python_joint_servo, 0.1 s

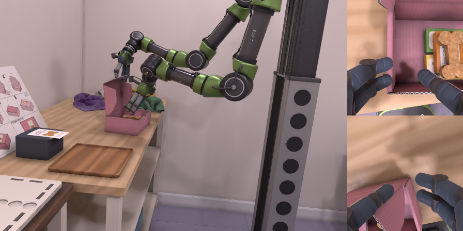R joints 15 27 81 50 -93 101, 669 -263 200, 19 14 -97, -30 -93 -19, 26, tips 0 -22 146, 12 21 147, -12 21 147. L joints -20 4 98 38 -74 87, 545 -10 112, 42 -10 -90, -20 -98 1, 29, tips 0 24 145, 12 -23 146, -12 -23 146. Torso joints 747. Base. Camera 312 1355 414, 4 -97 -22, -100 -6 8
right.servo_j([0.258, 0.476, 1.415, 0.881, -1.630, 1.763])
right.gripper.move(0.026)
right.move_thumb(0.000, -0.022, 0.146)
right.move_index(0.012, 0.021, 0.147)
right.move_middle(-0.012, 0.021, 0.147)
left.servo_j([-0.347, 0.069, 1.714, 0.670, -1.296, 1.525])
left.gripper.move(0.029)
left.move_thumb(0.000, 0.024, 0.145)
left.move_index(0.012, -0.023, 0.146)
left.move_middle(-0.012, -0.023, 0.146)
torso.move(0.747)
base.move(0.000, 0.000, 0.000)

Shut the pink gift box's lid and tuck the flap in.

right.servo_j([0.135, 0.603, 1.245, 0.873, -1.617, 1.801])
right.gripper.move(0.025)
right.move_middle(-0.012, 0.020, 0.147)
left.servo_j([-0.118, 0.051, 1.706, 0.844, -1.440, 1.096])
left.gripper.move(0.039)
left.move_thumb(0.000, 0.029, 0.146)
left.move_index(0.012, -0.027, 0.147)
left.move_middle(-0.012, -0.027, 0.147)
